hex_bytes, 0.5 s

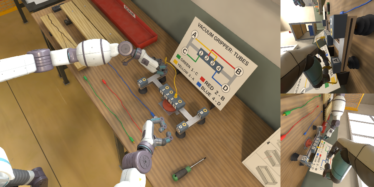R 124 996 493, 84 41 36, -36 -8 93, 9, tips 24 37 134, 26 79 135, 9 54 93. L 144 1103 940, 80 48 37, -47 10 88, 0, tips 21 -45 133, 32 -71 137, 9 -56 79. Camera 1229, 0 83 56, 100 0 0

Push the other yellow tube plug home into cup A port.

8008088017FF8007FFEB080080080080080080080080080085881A82A7FF8007FFFFF800800800800800800800800800
